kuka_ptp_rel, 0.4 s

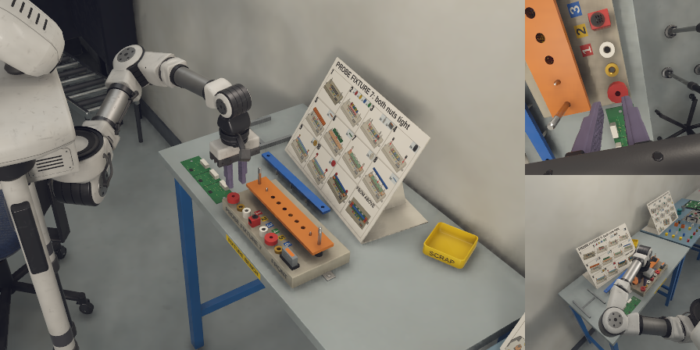R joints -59 106 71 126 66 95 10, 595 -48 100, 0 0 -100, -99 -17 0, 24. Torso joints 536. Base. Camera 178 -1259 1097, 30 74 -61, 93 -37 0

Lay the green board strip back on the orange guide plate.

PTP_REL {A1 -13.94, A2 -5.92, A3 0.75, A4 3.10, A5 4.89, A6 1.96, A7 11.76}
